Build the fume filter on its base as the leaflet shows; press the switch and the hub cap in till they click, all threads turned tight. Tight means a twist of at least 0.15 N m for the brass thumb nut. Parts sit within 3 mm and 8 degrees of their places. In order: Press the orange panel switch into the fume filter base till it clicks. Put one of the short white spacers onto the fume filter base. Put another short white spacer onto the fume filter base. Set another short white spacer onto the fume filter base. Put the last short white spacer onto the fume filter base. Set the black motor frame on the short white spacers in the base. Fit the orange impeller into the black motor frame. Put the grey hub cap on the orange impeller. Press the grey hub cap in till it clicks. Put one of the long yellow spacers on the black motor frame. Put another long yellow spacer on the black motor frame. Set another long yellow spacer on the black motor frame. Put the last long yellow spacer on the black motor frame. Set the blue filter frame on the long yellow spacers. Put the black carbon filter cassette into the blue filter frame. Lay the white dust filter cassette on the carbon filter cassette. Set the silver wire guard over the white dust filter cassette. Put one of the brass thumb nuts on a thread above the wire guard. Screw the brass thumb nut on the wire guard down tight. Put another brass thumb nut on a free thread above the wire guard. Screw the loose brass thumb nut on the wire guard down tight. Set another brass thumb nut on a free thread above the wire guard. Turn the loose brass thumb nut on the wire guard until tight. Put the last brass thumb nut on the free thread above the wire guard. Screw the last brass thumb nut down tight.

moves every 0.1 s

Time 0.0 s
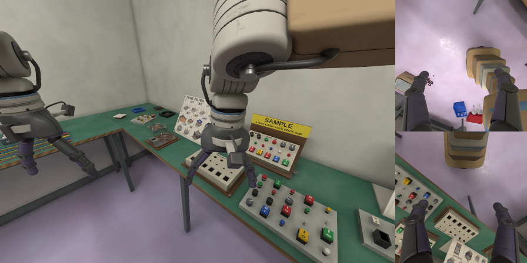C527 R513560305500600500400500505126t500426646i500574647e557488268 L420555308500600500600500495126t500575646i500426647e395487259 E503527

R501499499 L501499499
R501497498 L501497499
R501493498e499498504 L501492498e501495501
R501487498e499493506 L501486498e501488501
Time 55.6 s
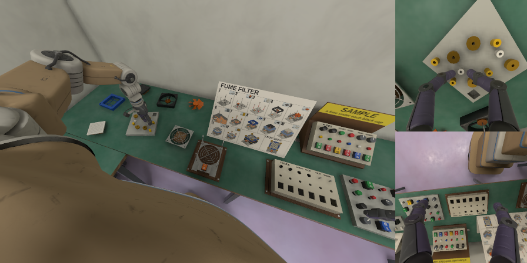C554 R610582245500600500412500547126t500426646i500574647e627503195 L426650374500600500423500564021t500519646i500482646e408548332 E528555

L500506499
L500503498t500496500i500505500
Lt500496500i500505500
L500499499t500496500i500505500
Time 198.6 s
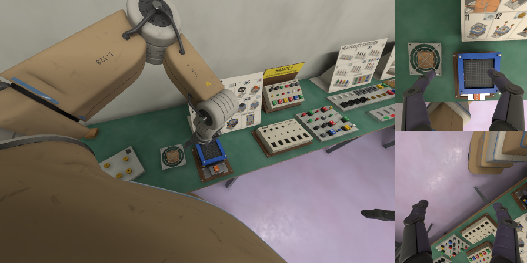C554 R609583246500600500412500547126t500426646i500574647e627503196 L502626323491596528596500529103t500561646i500440647e477524328 E528555

B504493512
B508485525
B513476539
B517469551
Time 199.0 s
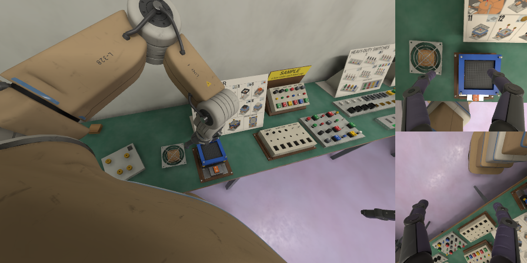C554 R610583246500600500412500547126t500426646i500574647e630503199 L503626324491596528596500529103t500561646i500440647e478524328 E528555

B521463562
B524459570
B526456575
B527455578
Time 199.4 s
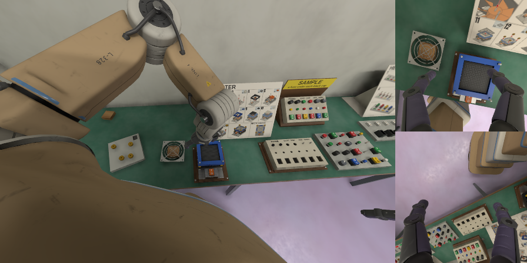C554 R610583246500600500412500547126t500426646i500574647e627503197 L502626324491596528596500529103t500561646i500440647e477524328 E528555

B527455578
B527455577
B525458571
B522462564
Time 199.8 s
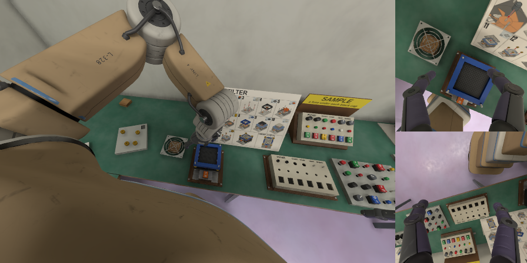C554 R609584246500600500412500547126t500426646i500574647e626503197 L502626324491596528596500529103t500561646i500440647e476524328 E528555

B519467556
B514475542
B510482529
B505490516
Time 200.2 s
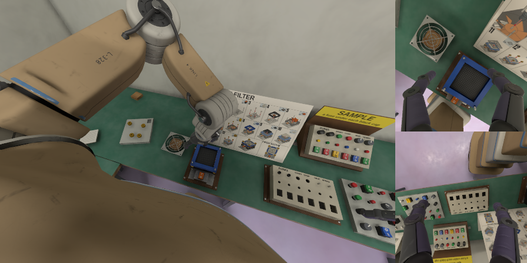C554 R609583246500600500412500547126t500426646i500574647e626503196 L501626323491596528596500529103t500561646i500440647e476524328 E528555

hold
hold
hold
hold
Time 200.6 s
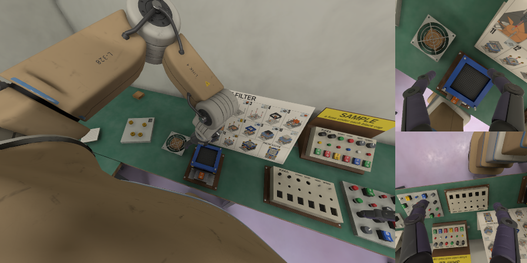C554 R609583246500600500412500547126t500426646i500574647e627503196 L502626323491596528596500529103t500561646i500440647e477524328 E528555

L500498500
L498494500
L495489500500499500500
L488485502499497500500
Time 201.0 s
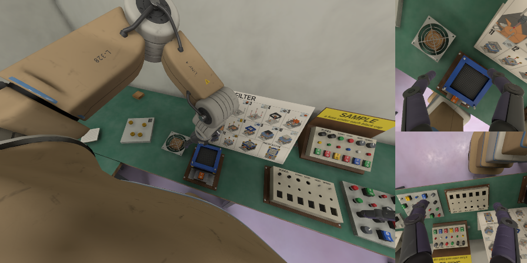C554 R609583246500600500412500547126t500426646i500574647e626503196 L502625323491596528596500529103t500561646i500440647e476522328 E528555

L479484506499494500500
L464489511499490501500
L451495515498486501500
L440501518497482501500
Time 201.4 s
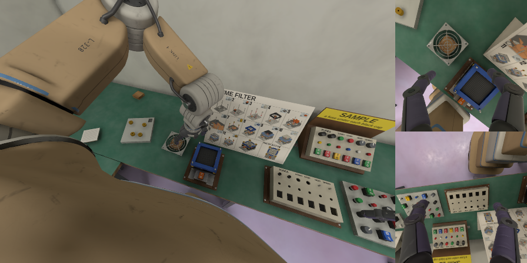C554 R609583246500600500412500547126t500426646i500574647e627503196 L488620328487596525591502542104t500561646i500440647e464518333 E528555

L434506519497480502500
L431508520498480503500e445504511
L432509519499481503500
L432508519500481504500
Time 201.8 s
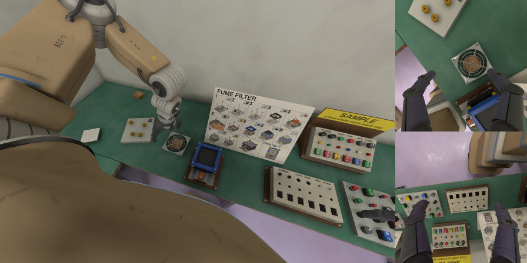C554 R609583245500600500412500547126t500426646i500574647e627503196 L461623336479596516576506565104t500561646i500440647e440520339 E528555

L433508518500480504500
L431509517500480504500e442514493
L431509516500481505500e445516489
L430509514501481505500e450514485
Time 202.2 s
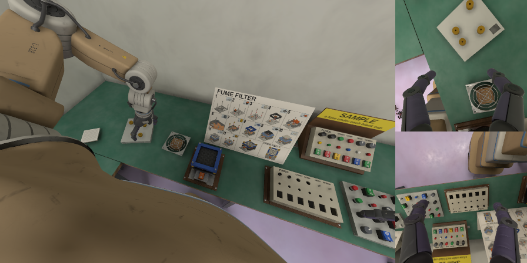C554 R610584246500600500412500547126t500426646i500574647e627503196 L434627343470595509554510583104t500561646i500440647e416525336 E528555

L431508513502480506500e455515483
L431508512503480506500e461516482
L431508511503481507500e468517483
L431509510503482507500e473516484
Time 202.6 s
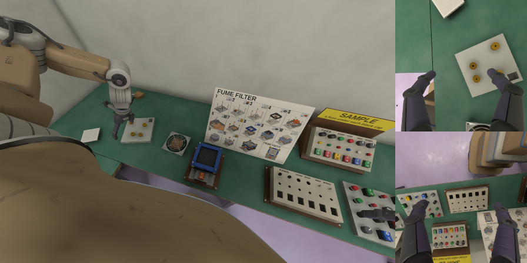C554 R610583246500600500412500547126t500426646i500574647e627503196 L405631348461592501528511595104t500561646i500440647e399531328 E528555

Re500500502 L431509509503482507500e478517484
L432508508504482507500e484514487
L432508508505482508500e491515491
L436508508505484508500e496515495
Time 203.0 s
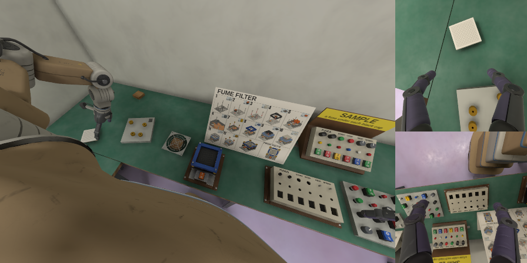C554 R610583246500600500412500547126t500426646i500574647e628503196 L376636352454588493501508600104t500561646i500440647e391538322 E528555

L440508507505485508500e501517499
L450510506505487507500
L461511505504490506500
L474513504503494504500
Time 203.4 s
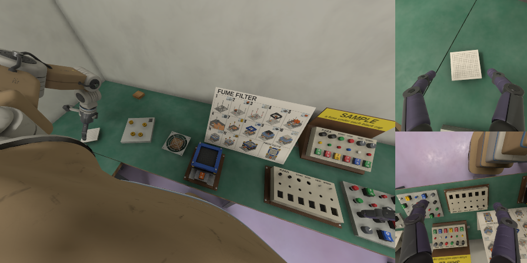C554 R610583246500600500412500547126t500426646i500574647e628503196 L356639353448584488482503598104t500561646i500440647e393544323 E528555

L484513503502497503500
L494511501502499502500
L498508500
L501503500501500500500
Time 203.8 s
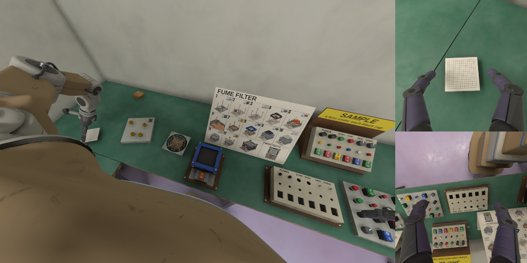C554 R610583246500600500412500547126t500426646i500574647e628503196 L349645354445583487477500597104t500561646i500440647e396550325 E528555

hold
hold
hold
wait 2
L502498498
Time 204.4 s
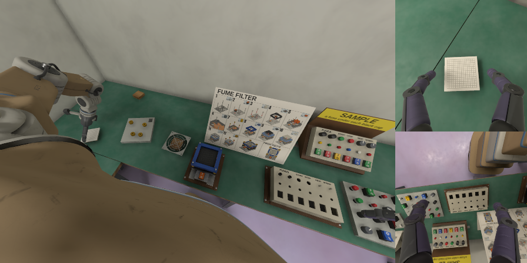C554 R610583246500600500412500547126t500426646i500574647e628503196 L349645355445583487477500597104t500561646i500440647e397550325 E528555

hold
hold
hold
L502503499
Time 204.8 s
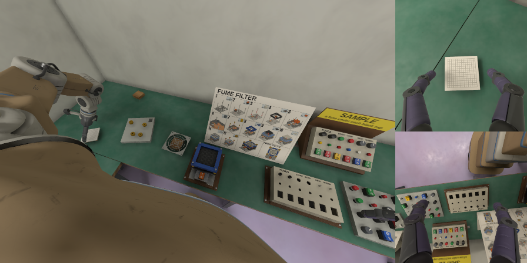C554 R610583246500600500412500547126t500426646i500574647e628503196 L350645355445583487477500597104t500561646i500440647e397550325 E528555

L503508499
L503514499
L503516499t500494500i500504499
L502514500t500488500i500510499
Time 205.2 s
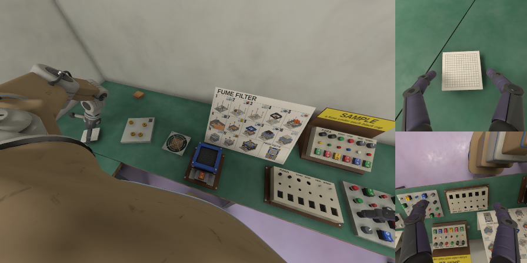C554 R610583246500600500412500547126t500426646i500574647e628503196 L351651355445583487477500597101t500559646i500441647e400555326 E528555

L501509499i500511500
L501504499t500493500i500505500
Lt500496500i500505500
Lt500503500i500508500
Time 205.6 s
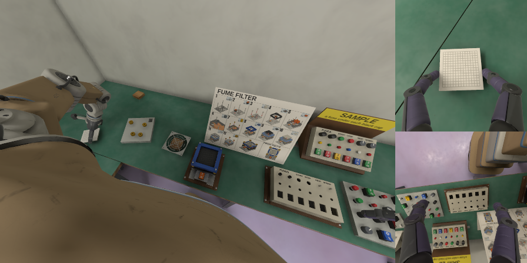C554 R610583246500600500412500547126t500426646i500574647e628503196 L351654355445583487477500597083t500550646i500450646e403558326 E528555

Lt500498501i500516500
Lt500491501i500521499
Lt500488500i500517499
Lt500481499i500520498
Li500521498
Lt500483499
L500498498t500485499i500522497
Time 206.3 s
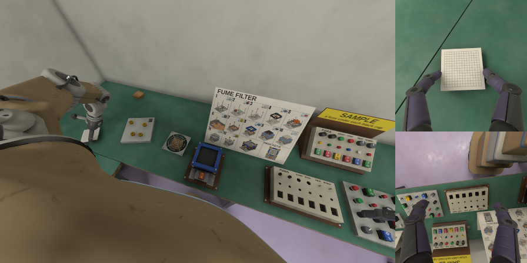C554 R610583246500600500412500547126t500426646i500574647e628503196 L351654355445583487477500597080t500551646i500454647e403558326 E528555

L500497498
L501493499
L503487499
L510480499500503499500
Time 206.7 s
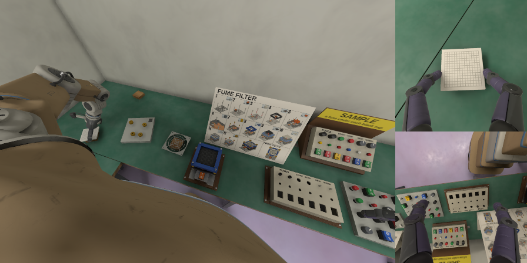C554 R610583246500600500412500547126t500426646i500574647e628503196 L352651355445583488478500598080t500551646i500454647e401556326 E528555

L521476499500507499500
L537476499500513499500
L550479499500518498500
L561484500500522498500
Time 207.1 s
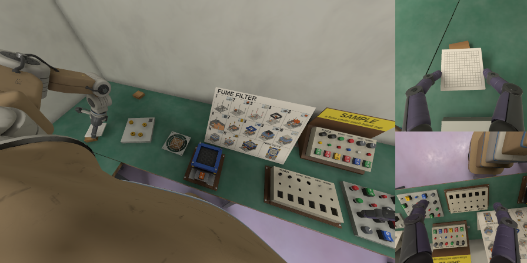C554 R610583246500600500412500547126t500426646i500574647e628503196 L365643356446584497494500600080t500551646i500454647e393544323 E528555

L568488501500524497500
L572490501499525497500
L571491499499525497500
L571492497499525498500
